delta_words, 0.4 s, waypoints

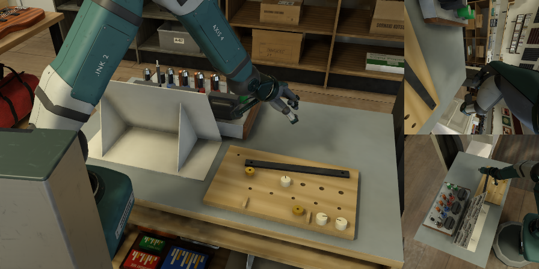R 237 573 870, 70 70 -14, 21 -2 98, 20, tips 17 23 106, 17 72 108, 6 44 74. Base. Camera 767, -2 59 81, 100 3 0

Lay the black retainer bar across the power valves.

R right 18 down 137 near 21 tipnear 2 cw 1 tipright 2 open 1t500500500i500500499m500500500 B500500500
